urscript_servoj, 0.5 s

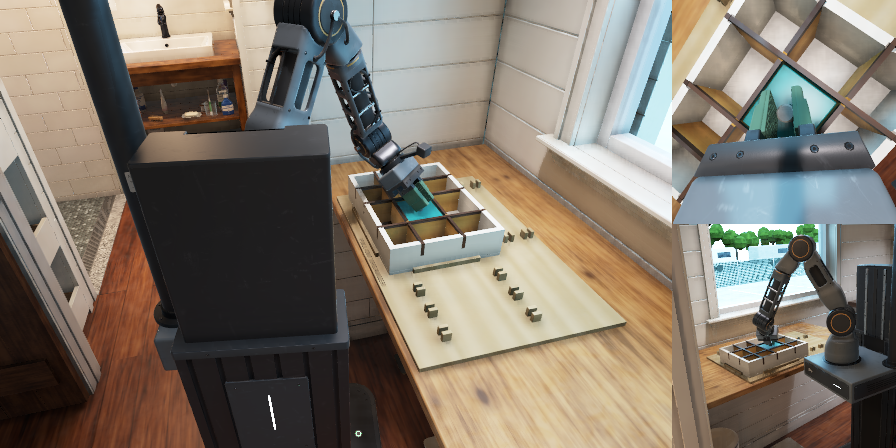R joints 43 21 133 107 -48 144, 223 -331 99, -41 -59 -69, -82 57 1, 21. Torso joints 514. Base. Camera -661 -101 645, 83 -3 -56, -5 -100 -3
servoj([0.7419, 0.3693, 2.3218, 1.8656, -0.8427, 2.5176])
rq_move(199)
set_torso([0.514])
set_base([0.000, 0.000, 0.0000])

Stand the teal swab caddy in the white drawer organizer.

servoj([0.7425, 0.4146, 2.3182, 1.8276, -0.8321, 2.5716])
rq_move(164)
set_base([0.000, 0.000, 0.0003])
